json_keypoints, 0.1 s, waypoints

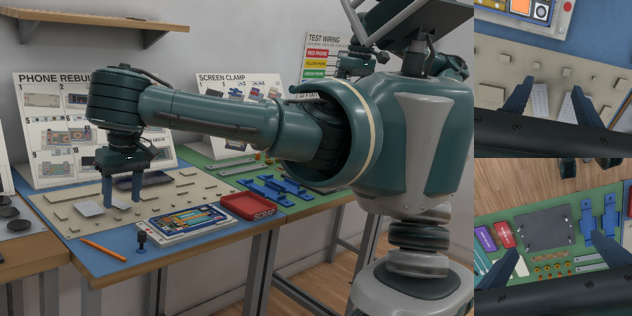R 312 -272 271, 0 0 -100, 0 100 0, 110. L 461 345 40, 0 0 -100, 0 100 0, 58. Base. Camera -346 793 460, 68 -67 -31, -67 -73 11
{"right": {"points": [312.1, -272.3, 390.9, 312.1, -337.3, 270.8, 312.1, -207.3, 270.9]}, "left": {"points": [461.8, 345.1, 159.8, 461.2, 384.4, 39.9, 461.2, 306.0, 39.8]}, "base": [0.0, 0.0, 0.000]}

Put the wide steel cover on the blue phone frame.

{"right": {"points": [312.4, -272.1, 391.0, 312.3, -337.1, 271.0, 312.4, -207.1, 271.0]}, "left": {"points": [484.1, 367.9, 159.2, 484.1, 407.8, 39.4, 483.8, 329.4, 38.9]}, "base": [0.0, -0.2, 0.000]}
